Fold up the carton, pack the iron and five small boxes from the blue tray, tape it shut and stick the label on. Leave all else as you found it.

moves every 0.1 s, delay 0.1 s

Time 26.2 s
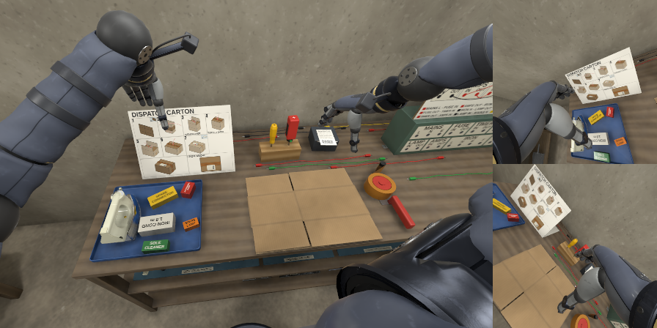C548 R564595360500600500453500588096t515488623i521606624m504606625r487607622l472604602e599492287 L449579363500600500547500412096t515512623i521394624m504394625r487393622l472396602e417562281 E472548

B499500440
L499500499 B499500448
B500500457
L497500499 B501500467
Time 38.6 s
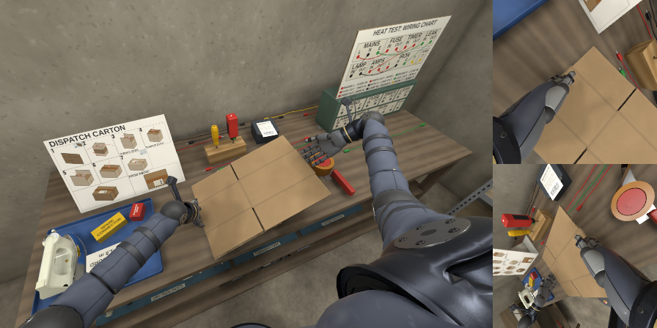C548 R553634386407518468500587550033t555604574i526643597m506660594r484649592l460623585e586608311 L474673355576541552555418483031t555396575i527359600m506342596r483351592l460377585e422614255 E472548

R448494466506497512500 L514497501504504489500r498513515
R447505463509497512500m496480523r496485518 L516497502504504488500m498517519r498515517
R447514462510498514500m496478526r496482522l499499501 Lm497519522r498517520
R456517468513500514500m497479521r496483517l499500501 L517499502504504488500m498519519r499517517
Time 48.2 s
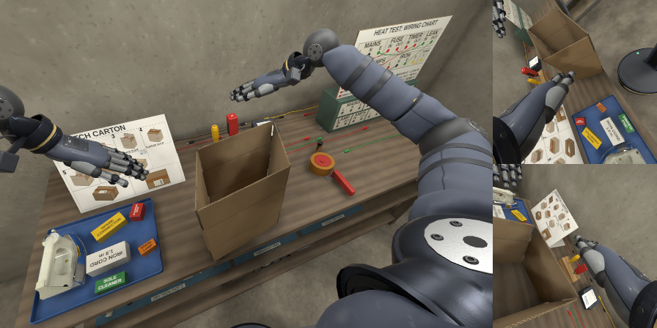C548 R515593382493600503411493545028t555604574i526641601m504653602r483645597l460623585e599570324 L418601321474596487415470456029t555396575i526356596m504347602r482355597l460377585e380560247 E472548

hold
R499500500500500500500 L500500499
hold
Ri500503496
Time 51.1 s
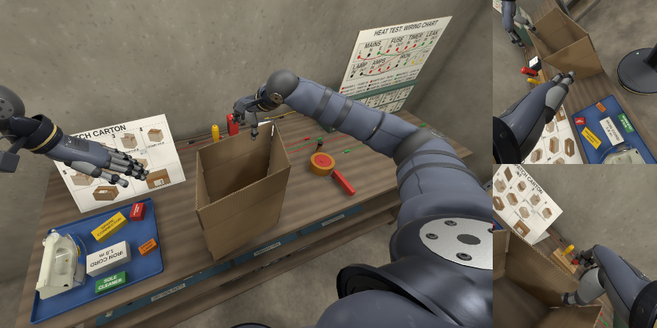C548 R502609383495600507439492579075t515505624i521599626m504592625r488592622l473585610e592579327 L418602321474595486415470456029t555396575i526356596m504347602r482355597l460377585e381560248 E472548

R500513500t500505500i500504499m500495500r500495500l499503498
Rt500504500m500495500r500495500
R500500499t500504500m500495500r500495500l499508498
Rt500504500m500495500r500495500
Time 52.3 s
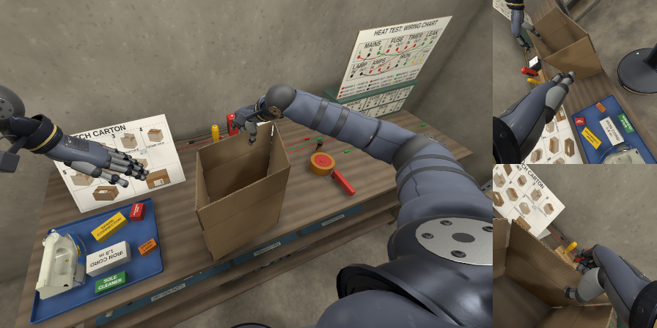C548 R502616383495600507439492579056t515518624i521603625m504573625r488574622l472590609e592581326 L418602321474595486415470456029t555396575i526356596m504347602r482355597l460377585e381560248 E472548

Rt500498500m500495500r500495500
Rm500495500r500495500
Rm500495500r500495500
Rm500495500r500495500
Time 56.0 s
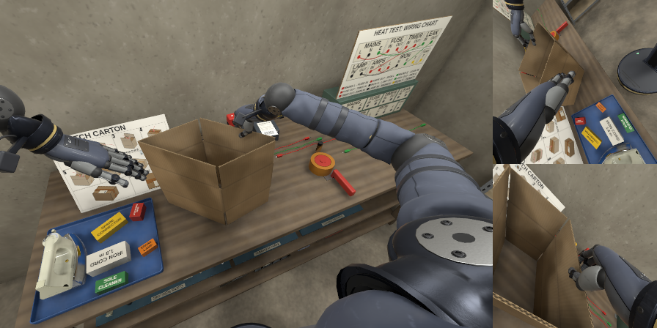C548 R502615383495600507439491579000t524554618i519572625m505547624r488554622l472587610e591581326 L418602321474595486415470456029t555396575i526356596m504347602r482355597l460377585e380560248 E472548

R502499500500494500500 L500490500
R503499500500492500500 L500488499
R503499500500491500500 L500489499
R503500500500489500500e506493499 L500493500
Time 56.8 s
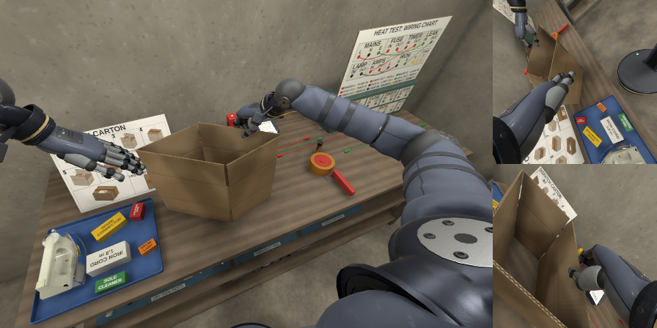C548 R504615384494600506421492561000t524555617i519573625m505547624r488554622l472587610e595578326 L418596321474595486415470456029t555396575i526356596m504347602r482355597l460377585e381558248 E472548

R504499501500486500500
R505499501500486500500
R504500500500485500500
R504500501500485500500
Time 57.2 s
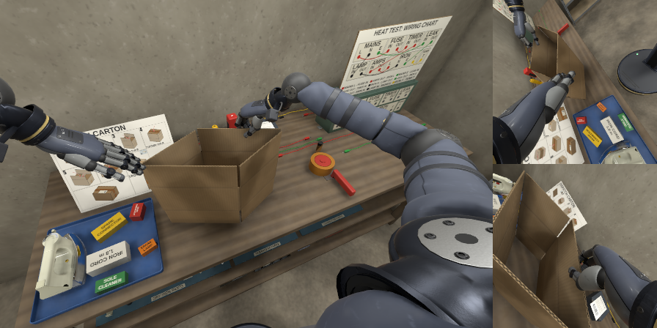C548 R506615384493600504410491543000t524555617i519573625m505547624r488554622l472587610e595577326 L418596321474595486415470456029t555396575i526356596m504347602r482355597l460377585e381558248 E472548

R504500501500486500500
R503499501500487500500
R503500500499488499500
R503500500499489499500
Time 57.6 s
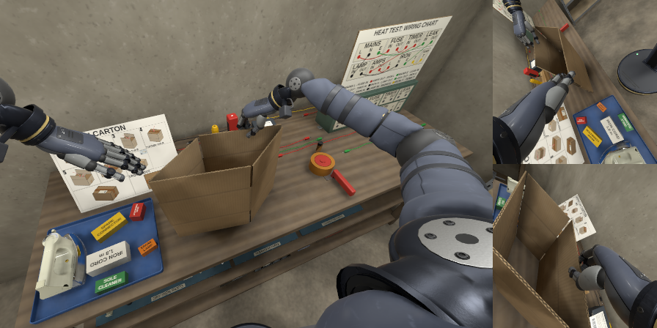C548 R508615385491600503403491522000t524555617i519573625m505546624r488554622l472587610e593578327 L418597321474595486415470456029t555396575i526356596m504347602r482355597l460377585e381558248 E472548

R503500501500490500500
R502499501500492500500
R502499500500493500500
hold
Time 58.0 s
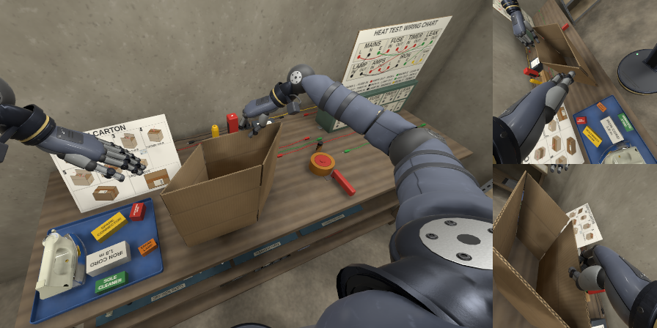C548 R509615385491600501401491508000t524555617i519573625m505546624r488554622l472587610e590579328 L418597321474595486415470456029t555396575i526356596m504347602r482355597l460377585e381558248 E472548

hold
hold
R492500499
R484500498
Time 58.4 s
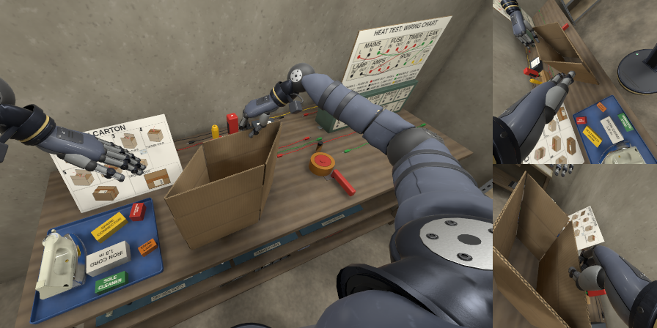C548 R509615385491600501400491504000t524555617i519573624m505546623r488554622l472587610e589579329 L418597321474595486415470456029t555396575i526356596m504347602r482355597l460377585e381558248 E472548

R481500497
R482499497500501499500
R482499497
R484499498
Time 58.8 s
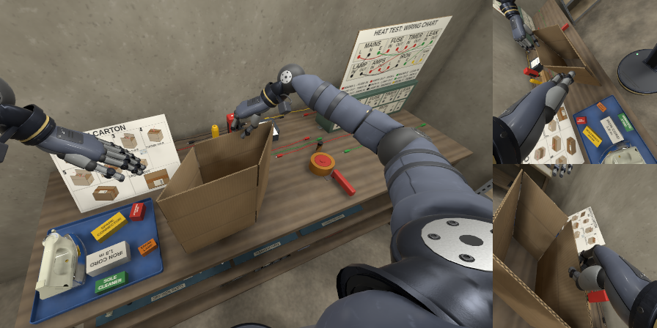C548 R502616384492600501400492505000t524555617i519573624m505547624r488554622l472587610e585580330 L418597321474595486415470456029t555396575i526356596m504347602r482355597l460377585e381558248 E472548

R490500498
hold
hold
hold
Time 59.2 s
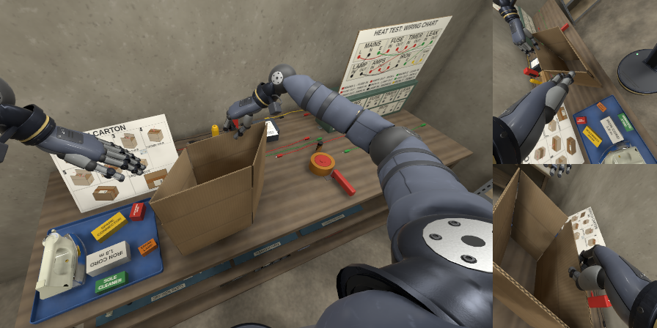C548 R497616383492600501400492505000t524555617i519572624m505547624r488554622l472587610e582581331 L418597321474595486415470456029t555396575i526356596m504347602r482355597l460377585e381558248 E472548

hold
R500499500 L504513506
L508526513
L510531517
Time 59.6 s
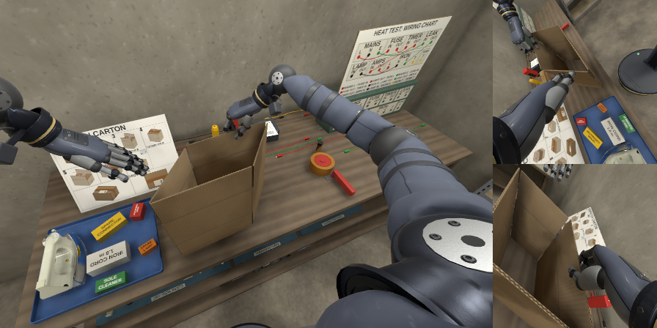C548 R497615383492600501400492505000t524555617i519572624m505547624r488554622l472587610e582581332 L420601323474596486415470456029t555396575i526356596m504347602r482355597l460377585e381559249 E472548

L511529517
R500499501500501500500 L514518512
R499499502500502500500 L517505508e508500511
R499499502 L518499507e508497511
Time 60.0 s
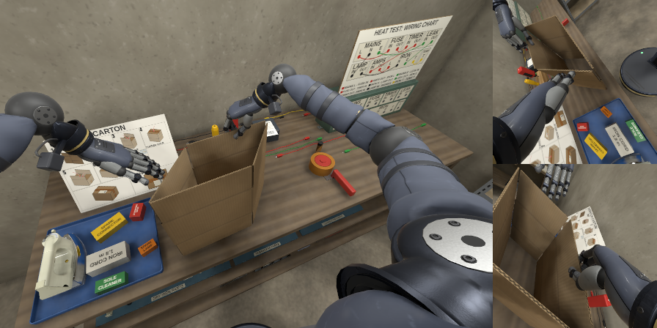C548 R497615384492600501401492506000t524555617i519572624m505547624r488554622l472587610e582580331 L426610330474595486415470456029t555396575i526357596m504347602r482355597l460377585e387564256 E472548

R499499502500502500500 L518499507i500501501e508498510
R499499503 L519500508
R499500503500502500500t496518487m500488494 L519500508i501499500
R499500503500502500500 L519500508
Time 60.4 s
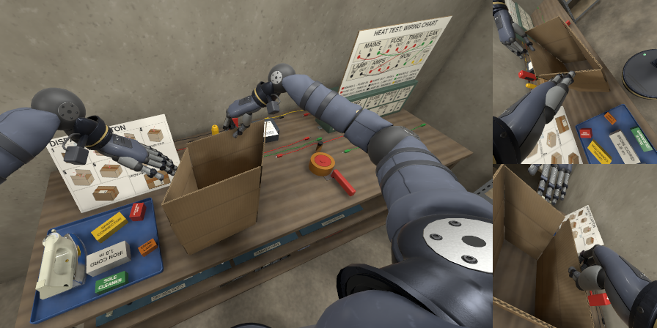C548 R497616385492600501401492508000t525555617i519571624m505547624r488554622l472587610e581580332 L434610333474595486415470456028t555396575i526358599m504347602r482355597l460377585e391564262 E472548

R499499503500502500500 L519500508i501498498
R498499502500503500500 L519500507i501500500
R498499502t496519487i501491498 L519500507
R498499502499502500500 L518500507i500499498
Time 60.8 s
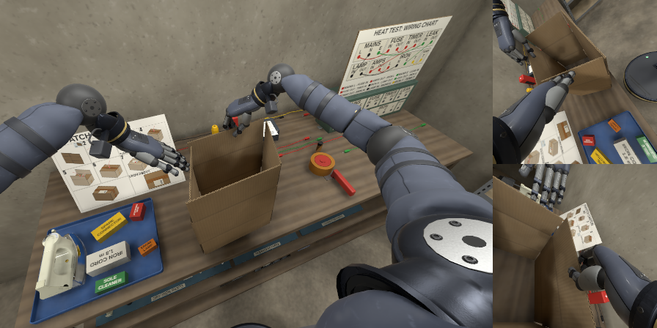C548 R496616387492600502401492511000t525555617i520569624m505547625r488554622l472587610e581580332 L441610336474595486416470456028t555396575i527357598m504349604r482355597l460377585e395564265 E472548

R498499502499502500500 L517501507
R498499501500502500500 L514502506i499499498
L512503504499500501500m500496496
L511503504m500495495
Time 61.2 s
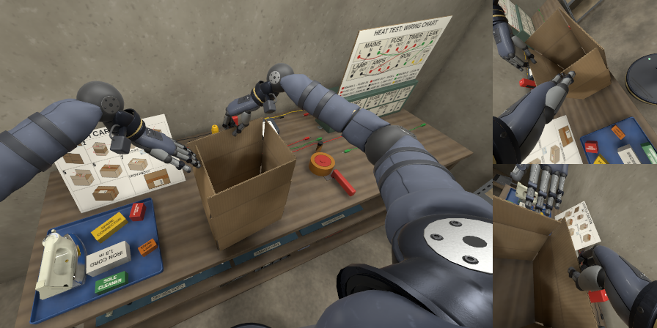C548 R496616388492600502401492513000t525554618i520569624m505547625r488554622l472587610e580580332 L448611339474595486416470456028t555396575i527357597m505350606r482355597l460377585e399564270 E472548

L511504504499501502500m500495494
Rt496520486i500493498m500487492 L511504504m500494493
L511503504500500501500m500494493
L507502502500500501500
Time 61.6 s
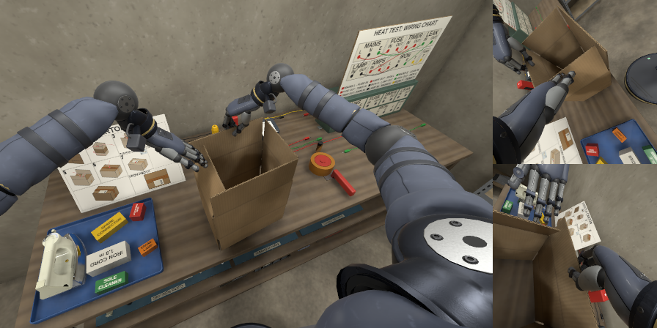C548 R496616388492600502401492513000t525554618i520569624m505547625r488554622l472587610e580580332 L452612341471595485416468456028t555396575i527357597m504349604r482355597l460377585e404564273 E472548

Lm500494493
hold
Lm500495493
L501501499m500494492
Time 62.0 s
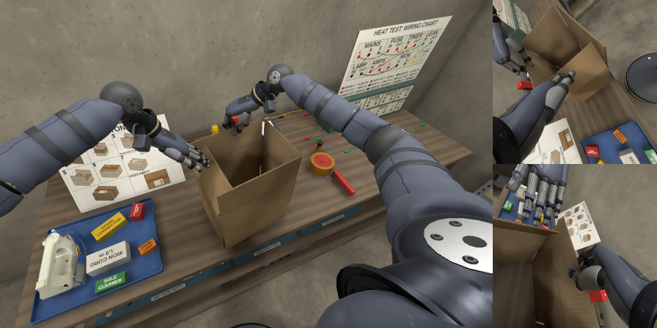C548 R496616388492600502401492513000t525554618i520568624m505547625r488554622l472587610e580580332 L453613341471594485416467456030t555396575i527357597m504346602r482355597l460377585e405564274 E472548

R496498498500502501500 L505507497m500495493e500501500
R492498496500503501500 L509513494m500496494e500503500
R491499496499504500500e499498501 L511517491m501497496
R491499496499505500500i500495499m501485491e499497502 L509518489500500499500
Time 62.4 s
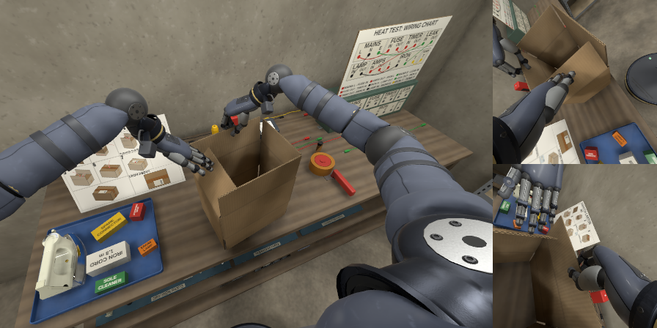C548 R494616387492600502402491515000t526554618i520567624m505548625r488554622l472587610e580581332 L456616340471594485417467456031t555396575i527357597m502344598r482355597l460377585e405565274 E472548

R490499496500505500500 L507518489501501498500m503497497
R490499496500504500500 L506519489501501497500m504500500
R491499496499504500500t495521486m502483490 L504519490500501498500m504502503
R491499496499505500500 L503518491500501498500m505504505
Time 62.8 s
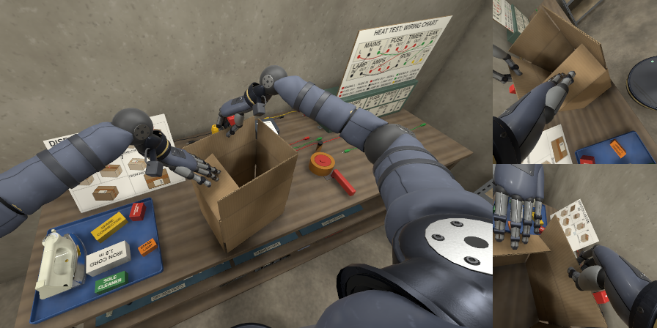C548 R491615386492600503402492520000t526554618i520567624m504549626r488554622l472587610e579580333 L459623336475596487415472455032t555396575i527357597m502341594r482355597l460377585e403570271 E472548

R491500496500505500500 L502518493501501498500
R491502497500504500500t495522485i500498499m502482488 L501518495501501498500m505505506
R493503497499503500500 L499518497500501498500m505504504
L499517498m506503504
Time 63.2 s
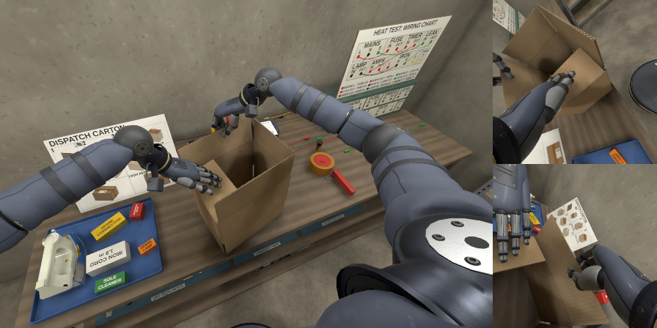C548 R487615385492600503404491525000t526554618i520566623m504550626r488554622l472587610e578580333 L460630334479597490414477454031t555396575i527357597m503343597r482355597l460377585e401575268 E472548

R499501500 L499511498499501500500
Lm505506507
Rt494522485i500498500m502480487r500499500 L500504498m505505506
Lm505506507
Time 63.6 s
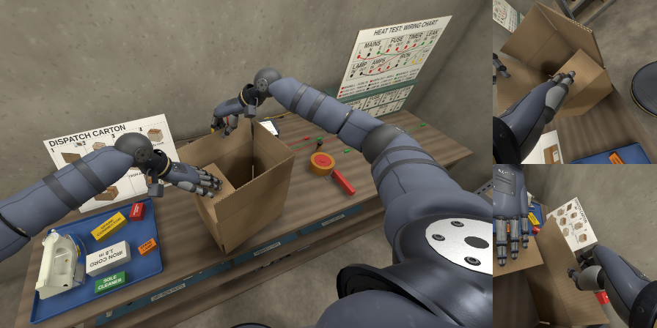C548 R487615384492600503404491526000t526554618i520566623m504550626r488554622l472587610e578580333 L460633334481598490414479454031t555396575i527357597m504344598r482355597l460377585e400578267 E472548

hold
R501501501500503500500 L497503500499503502500
R503501501500505500500 L497503502499505502500m506506507
R505501502500506500500 L497503504498506502500m505506508
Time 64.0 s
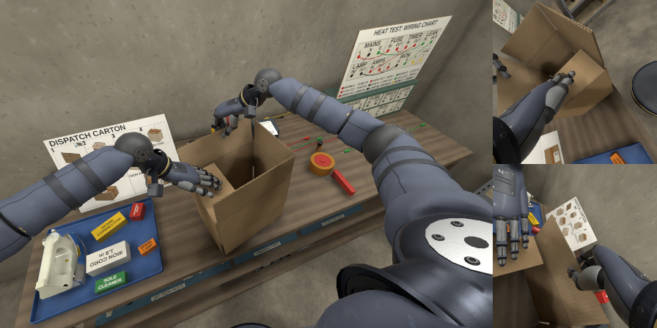C548 R488615385492600503404491527000t526554618i520566624m504549626r488553622l472587610e578580333 L460633335481598491413479455031t555396575i527357597m504344599r482355597l460377585e401578267 E472548

R507500503500507500500 L496503506498507502500m505507508
R508499503499508500500t493522485i500499500m502479486 L495503507499508502500
R509498503500509500500 L495503508499508502500m504508508
R509497503500509500500 L496504508498509502500m503505506
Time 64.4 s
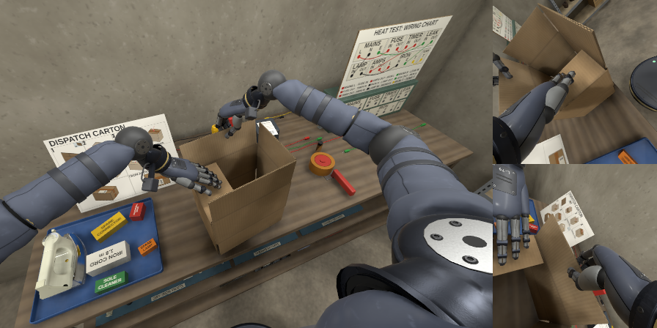C548 R491616385492600503407492536000t526554618i520566624m504550626r488553622l472587610e581580332 L459633338480598493409479463030t555396575i527357597m505346602r482355597l460377585e403578269 E472548

R509497503500509500500 L497504508498509502500m503506506
R509497503500508500500 L496503507499508502500m503505505
R508498503500508500500 L497503507499507502500m503507507
R506497503501507500500 L497503506498507502500m503504504
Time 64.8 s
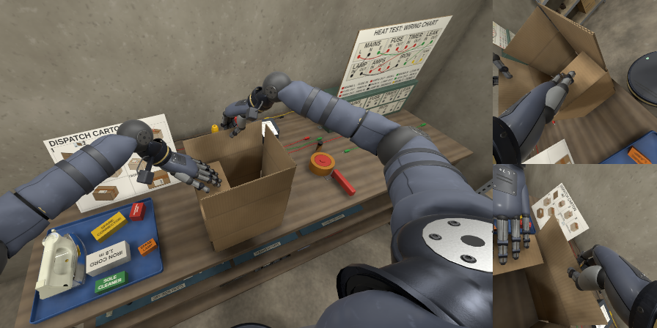C548 R495616386493600504412492547000t526554618i520567624m504550626r488553622l472587610e586579330 L458633343480598495406479474029t555396575i527357597m505348604r482355597l460377585e408577273 E472548

R505497502501505500500t492522485m502478485 L498503504498506502500
R504498502500504500500 Lm504503503
hold
L498503498m504503503
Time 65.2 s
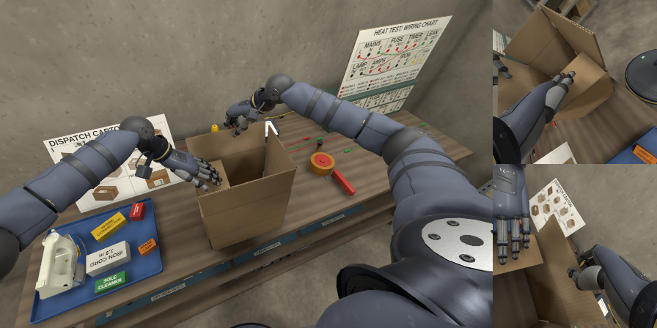C548 R496616386493600504414492550000t526554618i520567624m504550626r488553622l472587610e587579330 L458633345480598495405479478029t555396575i527357597m504348603r482355597l460377585e410577274 E472548

Lm504503503
Rt497516490i500499500m502484490 Lm504503503
Rt497506497m501494497l500501500
Rt500499500i500501500m500501500r500501500 Lm504503503
Rt500498500i500502500m500502500r500503500l500502499
R500498501t499497500i500504500m500503500r500504500l500503499
Rt498497500i500505500m500504500r500505500l500503499
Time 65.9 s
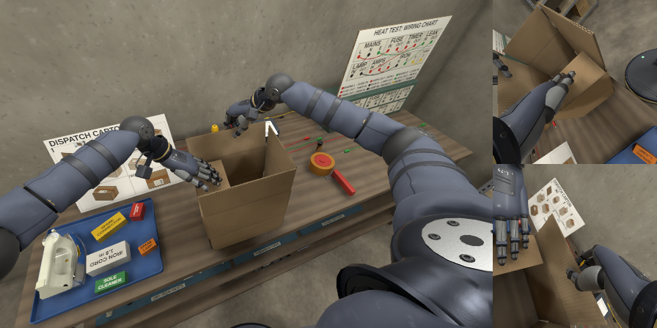C548 R496615386493600504414492551000t527550619i520568624m504551626r488555622l472588609e587579330 L457633345480598495405479478029t555396575i527357597m504347602r482355597l460377585e410577274 E472548

Rt493479504i500514501m500518500r500514500l500510496
Rt488463504i500522501m500522499r500518500l501511495
Rt486450501i501527501m500531499r500523500l501511495 Lm504503503
Rt488446494i501523499m500530499r500526501l500507496
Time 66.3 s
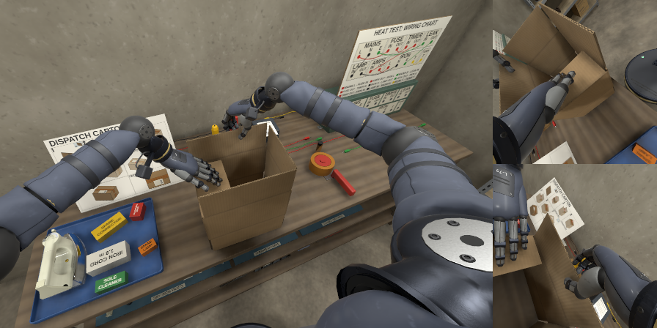C548 R496615386493600505415492551040t519524624i520587625m504570626r488571622l472599605e587579330 L458633345479598495405479479029t555396575i527357597m506347602r482355597l460377585e410577274 E472548

Rt497469498m500525501r500526501
Rt502489500i500506499m500521500r500520499
Rt504503502m500512499r500513498 Lm501503504
Rt502504502r500508499
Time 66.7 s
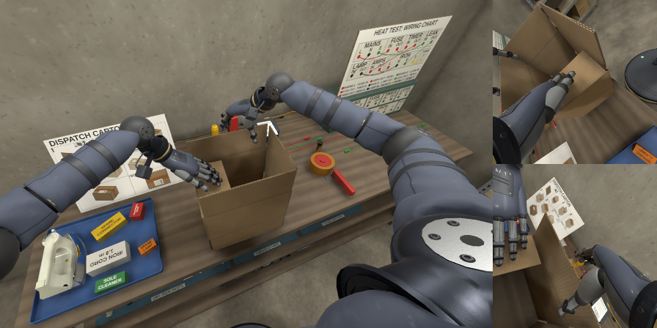C548 R497615386493600505415492551096t514485622i521606624m504603626r488600622l472602604e587579330 L458633345479598495405479479029t555396575i527357597m506347602r482355597l460377585e410577274 E472548

Lm500503504
hold
hold
Lm500503503
R500498500
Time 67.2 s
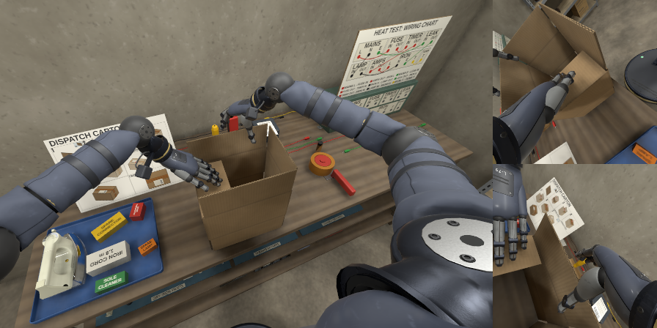C548 R497615386493600505415492551096t515488623i521606624m504606625r488607622l472602604e587579330 L458633345480598495405479479029t555396575i527357597m505347602r482355597l460377585e410577274 E472548

R500488500
R501476499500499500500 Lm500503503
R506471496500496500500
R514474491500492499500
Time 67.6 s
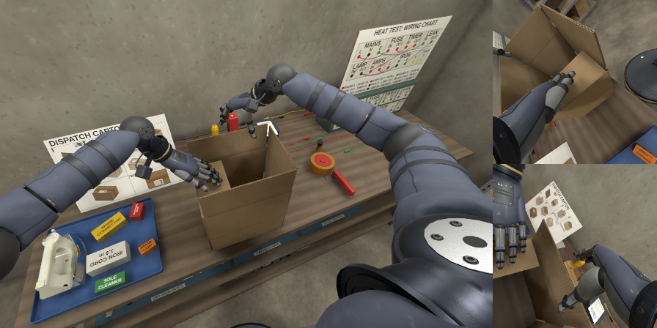C548 R497608386493600505414492550096t515488623i521606624m504606625r488606622l472602604e587577330 L458633345480598495404479479029t555396575i527357597m505347602r482355597l460377585e410577274 E472548

R525483483499484498500 Lm499503503
R535492477499478497500
R539497475499476497500
R540498474498476496500e526488484 Lm500503504
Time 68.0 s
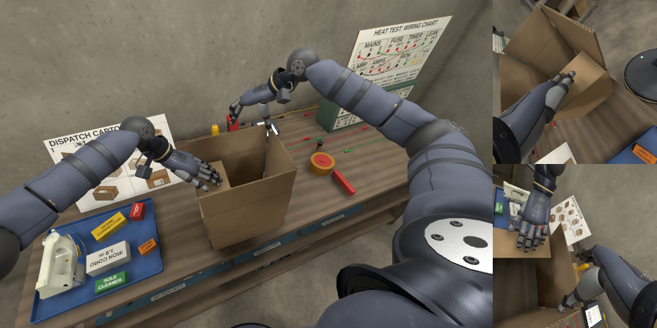C548 R509601378496600503404495526096t515488623i521606624m504606625r488606622l472602604e595573327 L458633345479598495404479479029t555396575i527357597m504347602r482355597l460377585e410577274 E472548

R539498474498476496500e523486485 Lm500504504
R536498476498477497500 Lm500503504
R522499485499486498500
R507500495499495499500
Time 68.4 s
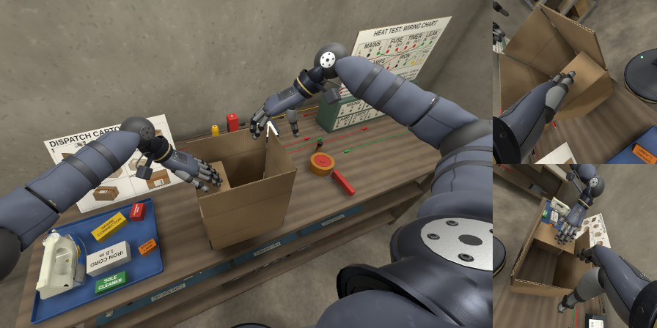C548 R525601367500600501400500493096t515488623i521606624m504606625r488606622l472602604e606568320 L458634345479598495404479479029t555396575i527357597m504347602r482355597l460377585e410577274 E472548

hold
Lm500502503
hold
hold
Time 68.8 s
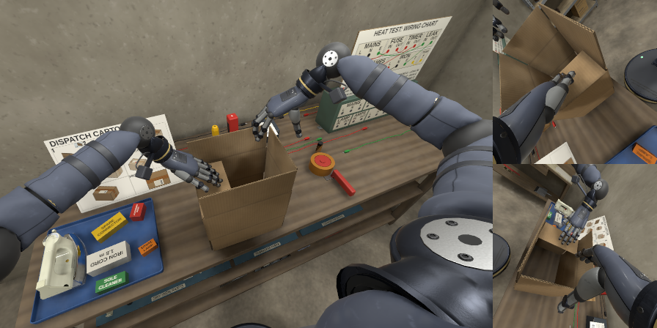C548 R526601366500600500400500491096t515488623i521606624m504606625r488606622l472602604e607567320 L458634345480598495404479479030t555396575i527357597m505346602r482355597l460377585e411577274 E472548

Lm499506506
R501503499500499500500 Lm500503502
R502517491500492500500 Lm500505505
R503531483500485500500 Lm500502501
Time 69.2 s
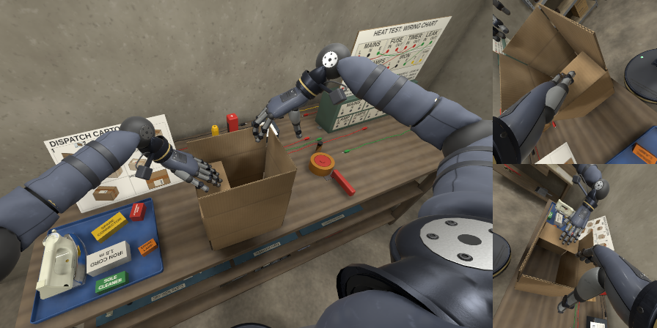C548 R526602366500600500401500488096t515488623i521606624m504606625r488606622l472602604e606567320 L458634345480598495404479479029t555396575i527357597m504347603r482355597l460377585e410577274 E472548

R499534479500483500500
R492529479500485500500 Lm500501501
R480517482500492500500 Lm500503503
R471508486
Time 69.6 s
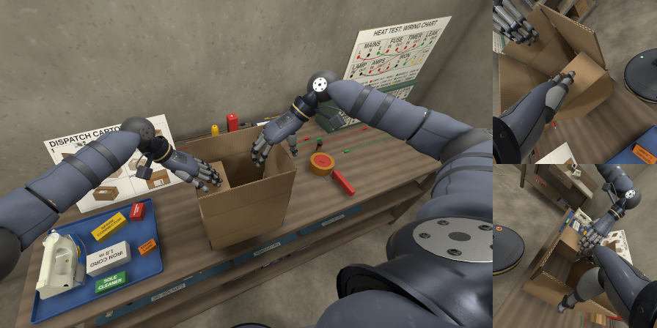C548 R524615357500600500406500466096t515488623i521606624m504606625r488606622l472602604e607571318 L457634345479598495404479479029t555396575i527357597m504347602r482355597l460377585e410577274 E472548

R467506488500499500500 Lm500503503
R468510488 Lm500502502
R471517489 Lm500501502
R474522491t500504501
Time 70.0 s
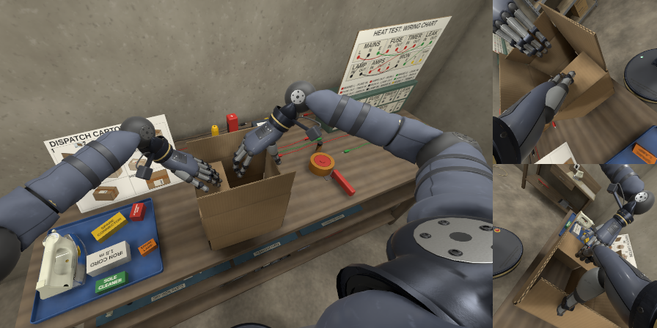C548 R511619351501600501406501465096t515484622i521606624m504606625r488606622l472602604e600576322 L457634345479598495405479479029t555396575i527357597m504348602r482355597l460377585e410577274 E472548

R479527493t500507502e487512505
R485530495t500509503
R491529498t501509504
R496525498t501508503 Lm500502503
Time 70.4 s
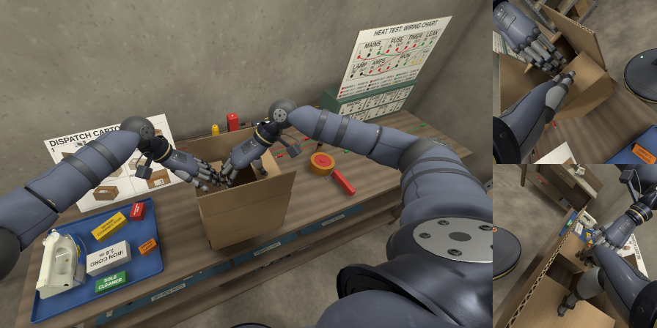C548 R503629348501600501406501465096t514485621i521606624m504606625r488606622l472602604e595581325 L458634345479598495404479479029t555396575i527357597m504347602r482355597l460377585e411577275 E472548

R499515499t501508503
Rt501508502
Rt501509502 Lm500503503
Rt502508502 L498501500500500501500m500504504
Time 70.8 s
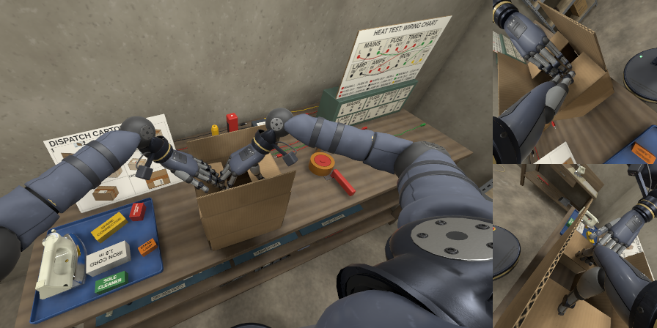C548 R502634348500600501406501465096t514486622i521606624m503606625r488606622l472602604e593584324 L457634344479598495405478479029t555396575i527357597m504348604r482355597l460377585e410577274 E472548

Rt502506502m501501501 Lm500503503
Rt501502501 Lm500501500
Rt501498500 L497497500500499500500
Rt500496499m501500500 L487478501500494496500m500499499e487489496
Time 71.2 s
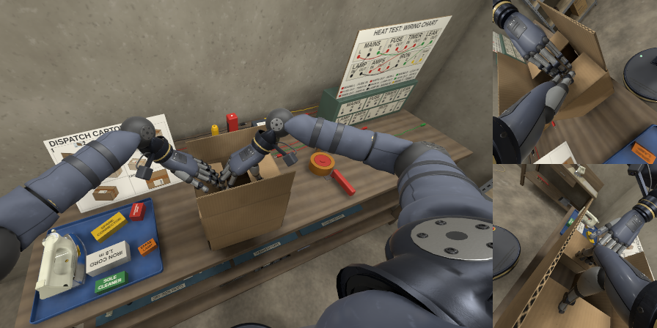C548 R502634348500600501406501465096t515488622i521606624m504607626r488606622l472602604e593584324 L457634344478597495405478479028t555396575i527357597m504349604r482355597l460377585e410577274 E472548

Rm501500500 L479458502500488491500m500498498
L482453501500483487500m500498498
L492461499499480484500
L504474498499479482500
